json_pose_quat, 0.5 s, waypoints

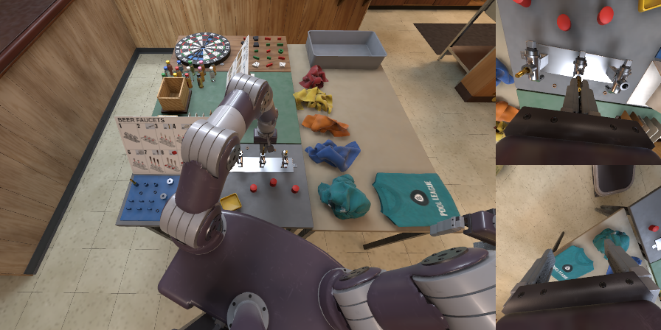R 323 -434 359, 0 0 -100, 0 100 0, 94. L 509 183 152, 1 1 -100, -41 91 0, 8. Base. Head 25 60. Camera 4 26 921, 45 21 -87, 42 -91 0
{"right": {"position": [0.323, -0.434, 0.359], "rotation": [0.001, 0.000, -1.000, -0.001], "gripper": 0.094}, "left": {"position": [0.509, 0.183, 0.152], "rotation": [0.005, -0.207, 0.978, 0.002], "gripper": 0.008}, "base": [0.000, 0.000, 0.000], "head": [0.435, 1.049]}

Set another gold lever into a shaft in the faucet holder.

{"right": {"position": [0.323, -0.434, 0.360], "rotation": [0.000, 0.000, -1.000, 0.000]}, "left": {"position": [0.509, 0.183, 0.144], "rotation": [0.005, -0.207, 0.978, -0.002], "gripper": 0.006}}
